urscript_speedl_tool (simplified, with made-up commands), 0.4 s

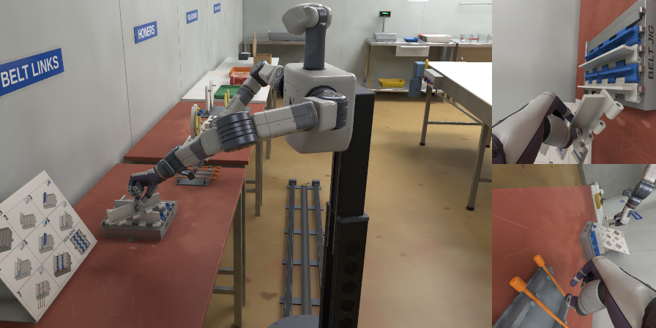R -225 783 1961, -56 83 6, -10 0 -99, 7, tips 15 31 124, 15 63 126, 6 43 74, -10 40 66, -22 40 59. L -365 693 1429, -43 79 -43, 73 2 -68, 0, tips 15 -35 125, 17 -52 126, 7 -45 64, -10 -42 57, -22 -41 52. Base. Camera 848, 0 36 93, 100 0 0

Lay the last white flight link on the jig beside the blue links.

right: speedl(in_tool([0.000, 0.000, 0.000, 0.00, 0.00, 0.00]), a=5)
right: rq_move(237)
right: set_thumb([0.000, 0.000, 0.000])
right: set_index([0.000, 0.000, 0.000])
right: set_middle([0.000, 0.000, 0.000])
right: set_ring([0.000, 0.000, 0.000])
right: set_little([0.000, 0.000, 0.000])
left: speedl(in_tool([0.109, -0.143, -0.078, 0.45, 0.03, 0.56]), a=5)
left: rq_move(255)
left: set_thumb([0.000, 0.000, 0.000])
left: set_index([0.000, 0.000, 0.000])
left: set_middle([0.000, 0.000, 0.000])
left: set_ring([0.000, 0.000, 0.000])
left: set_little([0.000, 0.000, 0.000])
set_base([0.000, 0.000, 0.000])
